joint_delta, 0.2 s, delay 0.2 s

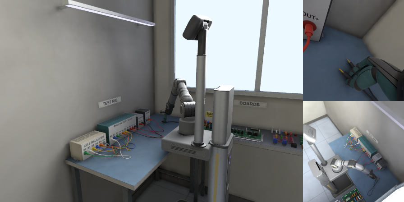R joints 52 50 4 90 -18 3 24, 440 -399 12, 7 8 -99, 58 -81 -2, 6, tips 13 29 104, 17 48 105, 4 46 104. Torso joints 576. Base. Camera -371 1205 625, 50 -84 -22, -86 -51 -2

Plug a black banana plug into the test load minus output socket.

R422397438557537551563494t502520492i499486494m500493497 B500500500
